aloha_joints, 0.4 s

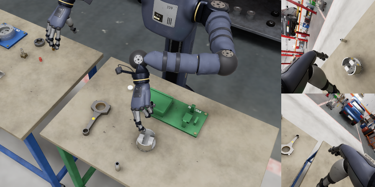R joints 90 55 -57 112 -109 98 -131, 527 -249 289, 0 0 -100, 100 0 0, 96, tips 15 -12 123, 21 106 124, 4 106 125, -13 107 122, -28 104 102. L joints 96 31 -91 94 51 -101 57, 611 210 176, -8 47 -88, -99 -16 1, 96, tips 15 12 123, 23 -106 124, 6 -106 125, -10 -40 66, -21 -39 60. Torso joints 664. Camera 1150 518 1089, -53 -33 -78, -54 84 0
[1.678, 0.547, -1.595, 1.636, 0.890, -1.766, 0.992, 1.00, 0.015, 0.012, 0.123, 0.023, -0.106, 0.124, 0.006, -0.106, 0.125, -0.010, -0.040, 0.066, -0.021, -0.039, 0.060, 1.563, 0.956, -0.994, 1.948, -1.900, 1.716, -2.281, 1.00, 0.015, -0.012, 0.123, 0.021, 0.106, 0.124, 0.004, 0.106, 0.125, -0.013, 0.107, 0.122, -0.028, 0.104, 0.102, 0.664]

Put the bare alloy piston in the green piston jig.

[1.580, 0.399, -1.744, 1.446, 0.765, -1.783, 1.015, 1.00, 0.015, 0.012, 0.123, 0.023, -0.106, 0.124, 0.006, -0.106, 0.125, -0.010, -0.041, 0.066, -0.021, -0.039, 0.060, 1.559, 0.958, -0.995, 1.952, -1.902, 1.712, -2.279, 1.00, 0.015, -0.012, 0.123, 0.021, 0.106, 0.124, 0.004, 0.106, 0.125, -0.013, 0.107, 0.122, -0.028, 0.104, 0.102, 0.666]
